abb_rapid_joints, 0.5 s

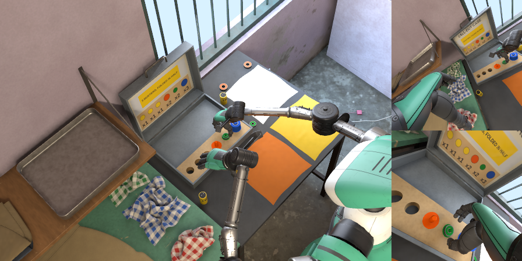R joints 85 17 -83 42 -120 60 -140, 718 -169 75, -14 1 -99, 98 -15 -14, 50, tips 15 15 124, 24 82 126, 6 78 125, -10 40 66, -21 39 59. L joints 110 45 -69 108 73 -97 59, 513 124 394, 0 0 -100, -100 0 0, 96, tips 15 12 123, 21 -106 124, 4 -106 125, -13 -107 122, -28 -104 102. Torso joints 220. Base. Camera 37 689 1751, 39 -39 -83, -80 -59 -10
T_ROB_R: MoveAbsJ [85.2,17.3,-82.9,42.3,-119.8,59.6,-140.3], vmax, fine, tool0;
T_ROB_R: g_MoveTo 50.0;
T_ROB_R: Set_thumb [14.9,15.1,124.1];
T_ROB_R: Set_index [24.3,82.0,126.2];
T_ROB_R: Set_middle [6.2,78.3,125.3];
T_ROB_R: Set_ring [-10.0,40.2,66.0];
T_ROB_R: Set_little [-21.1,38.7,59.3];
T_ROB_L: MoveAbsJ [109.5,44.5,-69.3,108.4,73.1,-97.2,59.4], vmax, fine, tool0;
T_ROB_L: g_MoveTo 96.0;
T_ROB_L: Set_thumb [15.1,12.0,123.1];
T_ROB_L: Set_index [21.1,-105.6,124.2];
T_ROB_L: Set_middle [4.0,-106.2,125.3];
T_ROB_L: Set_ring [-12.5,-106.9,121.5];
T_ROB_L: Set_little [-28.1,-104.4,102.2];
Set_torso [220.5];
Set_base [0.0,0.0,0.0];

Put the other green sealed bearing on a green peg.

T_ROB_R: MoveAbsJ [85.9,33.8,-83.4,65.5,-123.7,60.2,-132.3], vmax, fine, tool0;
T_ROB_R: g_MoveTo 48.4;
T_ROB_R: Set_thumb [15.1,14.4,123.9];
T_ROB_R: Set_index [24.1,78.7,125.5];
T_ROB_R: Set_middle [6.1,77.8,125.3];
T_ROB_R: Set_ring [-10.1,40.2,66.2];
T_ROB_R: Set_little [-20.8,38.7,59.2];
Set_base [-0.1,0.0,0.0];
